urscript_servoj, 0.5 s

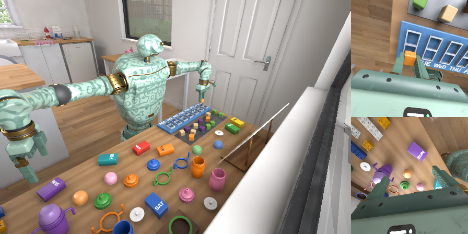R joints 147 78 -113 50 -148 138 -145, 416 -709 983, 1 1 -100, -87 49 0, 110. L joints 104 73 -80 135 133 -117 100, 402 291 877, 1 0 -100, -3 -100 0, 27. Torso joints 180. Base. Camera 992 -730 1411, -54 66 -51, 76 65 4
servoj([2.5638, 1.3699, -1.9646, 0.8644, -2.5771, 2.4078, -2.5253]) # right
rq_move(0) # right
servoj([1.8102, 1.2685, -1.4039, 2.3520, 2.3281, -2.0489, 1.7401]) # left
rq_move(192) # left
set_torso([0.180])
set_base([0.000, 0.000, 0.0000])

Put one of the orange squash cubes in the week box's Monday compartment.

servoj([1.7548, 1.2624, -1.4119, 2.3428, 2.2479, -2.0029, 1.7099]) # left
rq_move(206) # left
set_base([0.000, 0.000, 0.0001])
